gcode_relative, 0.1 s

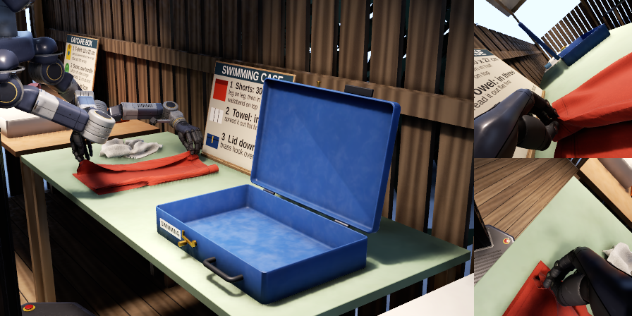R 194 176 70, 19 -27 -94, -55 77 -33, 0, tips 14 55 118, 23 46 122, 4 59 126, -13 50 122, -28 52 109. L 602 308 56, 26 -37 -89, -51 73 -46, 0, tips 17 -50 119, 22 -61 126, 4 -55 125, -12 -51 122, -28 -52 109. Base. Camera 793 -2045 716, 0 96 -28, 100 0 -1

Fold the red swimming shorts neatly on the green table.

T1 G91 G1 X5.5 Y-8.3 Z7.9 A0.7 B0.4 C-0.2 S0.0
T2 G91 G1 X1.6 Y-2.9 Z3.0 A0.8 B0.5 C0.0 S0.0
